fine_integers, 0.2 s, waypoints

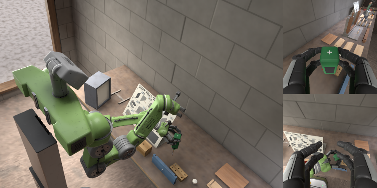R 596 -229 1322, 70 12 -71, 17 -99 0, 37, tips 18 -27 147, 18 26 147, -18 27 147, -18 -26 147. L 617 -278 1082, 50 -73 -47, -83 -55 -3, 35, tips 19 25 146, 18 -26 146, -18 -25 145, -18 26 146. Base. Camera -277 -795 2340, 53 52 -67, 75 -65 8
59636,-22897,132245,-28291,-2431,-11738,3736,1826,-2689,14657,1842,2647,14658,-1842,2720,14674,-1842,-2627,14661,61675,-27832,108228,20670,-11337,12586,3462,1923,2452,14567,1842,-2610,14563,-1842,-2515,14543,-1842,2550,14588,0,0,0

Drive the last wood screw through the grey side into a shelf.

59613,-22904,132256,-28278,-2441,-11730,3768,1827,-2707,14662,1842,2620,14673,-1842,2755,14696,-1842,-2592,14657,61846,-33222,105783,20071,-11994,12093,1970,1910,-1234,12664,1742,2404,11560,-1842,2480,11345,-1942,-2468,11583,-3,-12,-2
